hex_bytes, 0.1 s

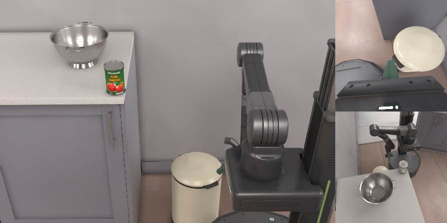R 224 1260 1433, -62 79 6, 8 -1 100, 0. Camera 1726, 0 55 84, 100 1 0

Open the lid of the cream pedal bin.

7637F08407B9855866FFF
